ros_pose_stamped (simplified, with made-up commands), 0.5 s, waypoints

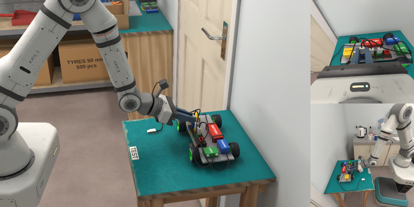R 610 211 86, 88 19 -43, 21 -98 -1, 15. Camera 527 -893 784, -3 86 -50, 100 3 -1
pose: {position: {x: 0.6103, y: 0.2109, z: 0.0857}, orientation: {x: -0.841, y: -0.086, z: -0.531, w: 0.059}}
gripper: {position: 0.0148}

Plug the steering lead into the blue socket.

pose: {position: {x: 0.6113, y: 0.2093, z: 0.0799}, orientation: {x: -0.834, y: -0.092, z: -0.540, w: 0.061}}
gripper: {position: 0.0003}
